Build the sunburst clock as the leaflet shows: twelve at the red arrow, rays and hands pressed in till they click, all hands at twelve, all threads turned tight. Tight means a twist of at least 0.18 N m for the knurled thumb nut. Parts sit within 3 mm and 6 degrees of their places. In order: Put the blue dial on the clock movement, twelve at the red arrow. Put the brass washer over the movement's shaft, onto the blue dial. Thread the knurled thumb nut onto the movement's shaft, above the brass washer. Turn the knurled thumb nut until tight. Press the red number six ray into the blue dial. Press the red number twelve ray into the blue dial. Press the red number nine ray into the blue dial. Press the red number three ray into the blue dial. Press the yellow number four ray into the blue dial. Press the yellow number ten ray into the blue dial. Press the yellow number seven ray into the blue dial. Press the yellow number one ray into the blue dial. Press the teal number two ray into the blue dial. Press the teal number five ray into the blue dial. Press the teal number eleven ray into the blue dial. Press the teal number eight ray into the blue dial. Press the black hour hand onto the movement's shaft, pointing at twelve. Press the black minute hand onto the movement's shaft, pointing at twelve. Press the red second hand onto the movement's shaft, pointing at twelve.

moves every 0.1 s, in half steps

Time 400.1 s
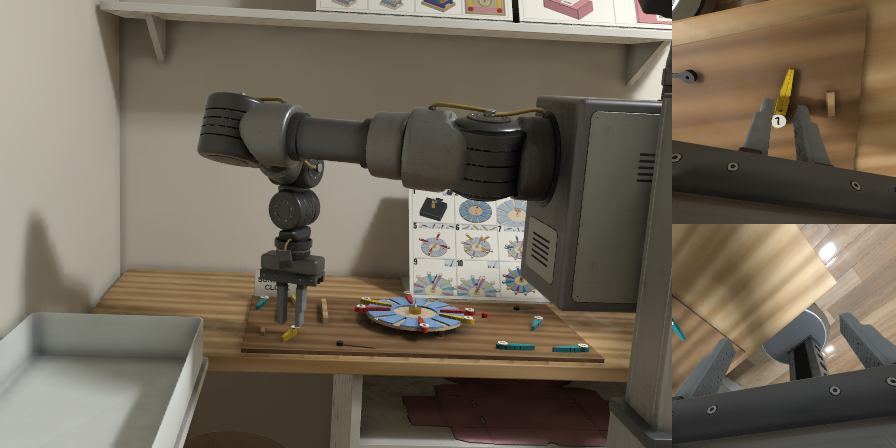C511 R683559603500600500589500455110e737473578 L484612595500600500406500534022e462520544

hold
hold
hold
L502516500
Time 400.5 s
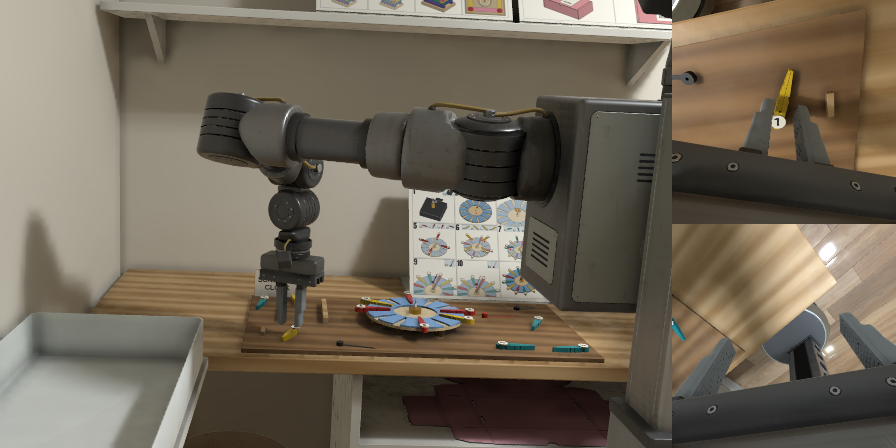C511 R682558603500600500589500455110e737473578 L484612595500600500406500535022e462520544

L504528499
L502524498
L500508500500502500500
hold
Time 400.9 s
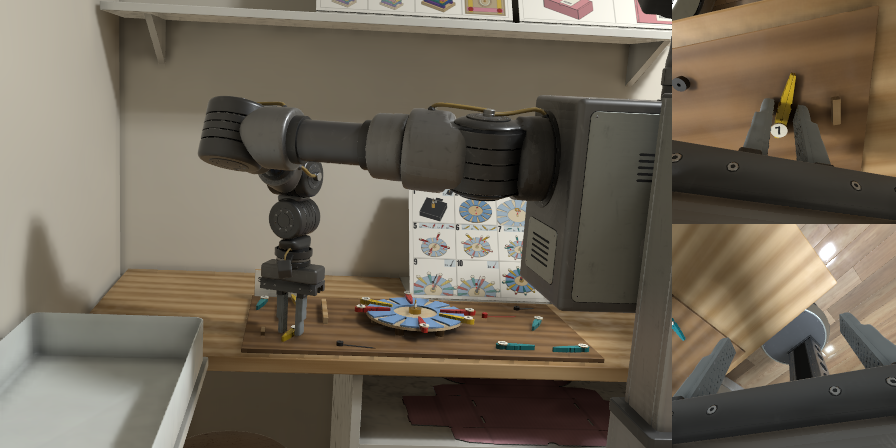C511 R682558603500600500589500455110e737473578 L484616595500600500407500536022e463521545

hold
hold
L500500500500500500485
hold
hold
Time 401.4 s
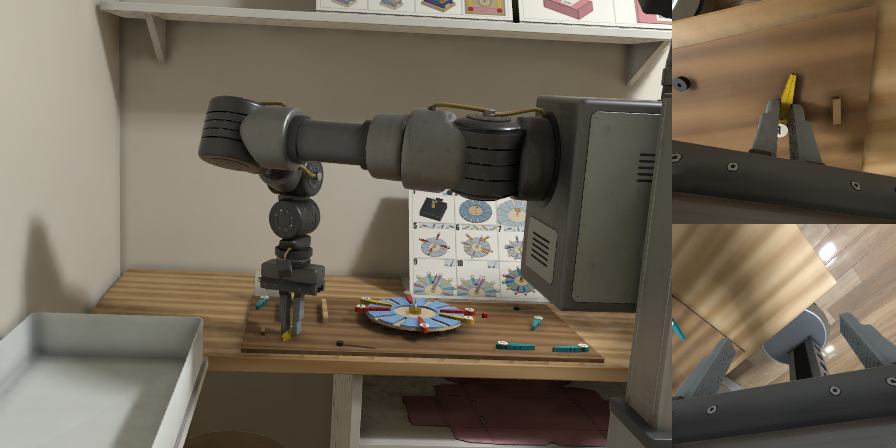C511 R682558603500600500589500455110e737473578 L484616595500600500407500536012e463521545

hold
hold
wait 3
L502480500
L506460501500504500500e499478496
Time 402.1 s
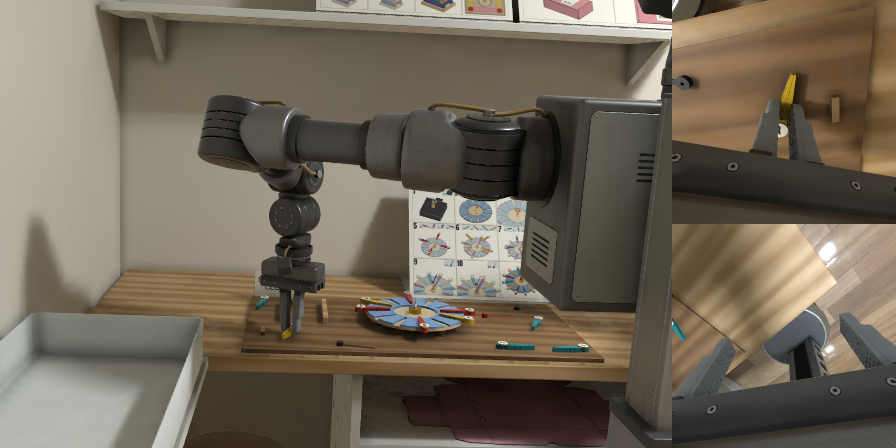C511 R682558603500600500589500455110e737473578 L485614595500600500407500536011e463521544

L522450504500532500500
L538456504500564500500
L552472507500592500500
L556486508500608502500
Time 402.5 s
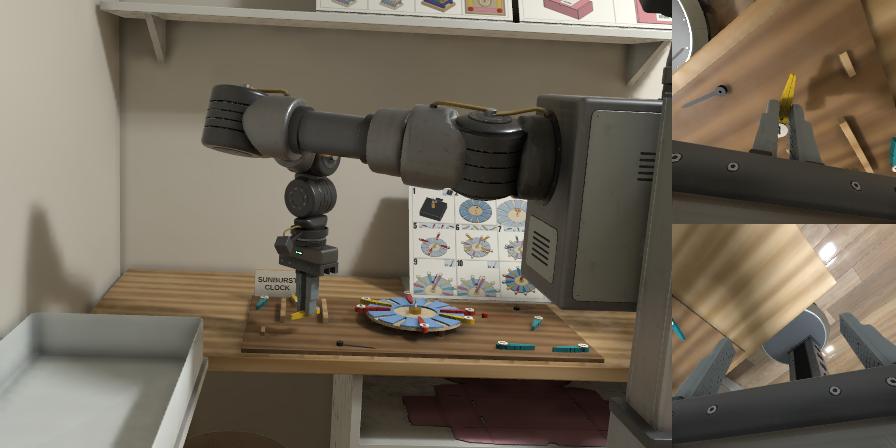C511 R682558602500600500589500455110e737473578 L493606596500600500435500576011e463516546

L559496508500614502500e518486540
L561498511500614500500e523484545
L563500511498616498500e524488547
L563500509500616500500e525490545
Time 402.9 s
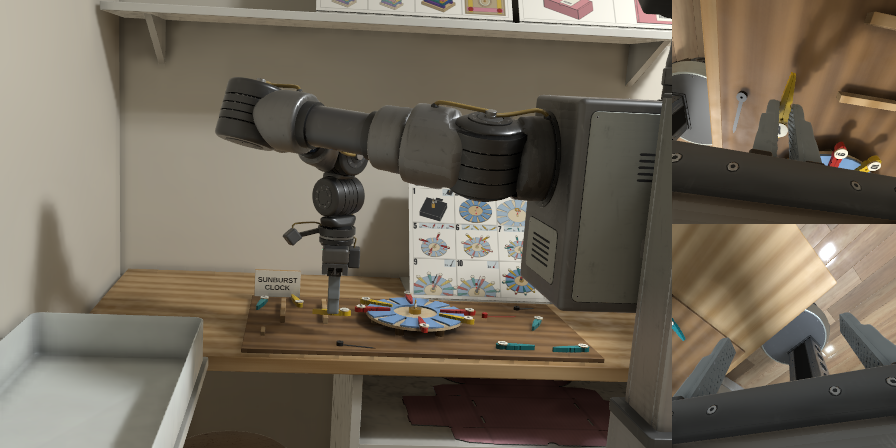C511 R682558603500600500589500455110e737473578 L505606598500600500512500599011e468514555

L563500509500616500500
L561500509500616500500
L563498509500616498500
L561500509500616498500e535490547
